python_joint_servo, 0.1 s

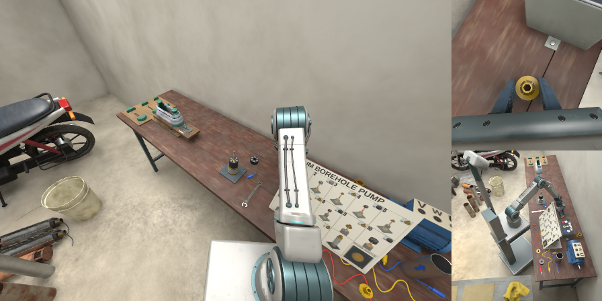R joints 0 60 -14 90 -34 35 -62, 597 -206 25, -6 -51 -86, -99 11 0, 38. Torso joints 602. Base. Camera 4 155 793, 68 4 -73, 6 -100 0
arm.servo_j([-0.006, 1.043, -0.248, 1.577, -0.592, 0.612, -1.079])
arm.gripper.move(0.038)
torso.move(0.602)
base.move(0.000, 0.000, 0.000)

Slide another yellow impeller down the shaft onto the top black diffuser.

arm.servo_j([-0.006, 1.044, -0.247, 1.575, -0.591, 0.614, -1.079])
arm.gripper.move(0.000)
